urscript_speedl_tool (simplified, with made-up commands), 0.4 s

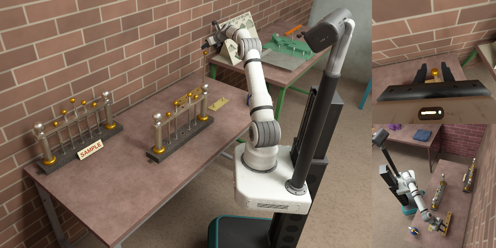R 131 742 1860, -52 65 56, 73 0 68, 37. Base. Camera 1864, 1 58 81, 100 -1 0

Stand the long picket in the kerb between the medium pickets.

speedl(in_tool([-0.059, 0.001, 0.050, 0.00, 0.00, 0.00]), a=5)
rq_move(169)
set_base([0.000, 0.000, 0.000])
